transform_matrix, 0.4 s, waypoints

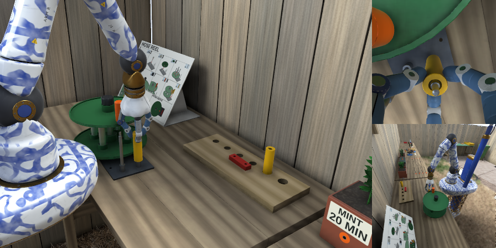R 387 89 122, 8 16 -98, 68 -73 -7, 22, tips 0 -19 146, 18 10 145, -16 9 147. Base. Camera -22 -800 613, 50 75 -42, 84 -55 2
matrix: 0.733 0.675 0.078 0.387 0.660 -0.734 0.160 0.089 0.165 -0.065 -0.984 0.122; gripper: 0.022; thumb: 0.000 -0.019 0.146; index: 0.018 0.010 0.145; middle: -0.016 0.009 0.147
base: 0.000 0.000 0.000

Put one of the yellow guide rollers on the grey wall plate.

matrix: 0.733 0.675 0.079 0.388 0.659 -0.735 0.160 0.089 0.166 -0.065 -0.984 0.123; gripper: 0.027; thumb: 0.000 -0.022 0.146; index: 0.020 0.012 0.146; middle: -0.018 0.010 0.146
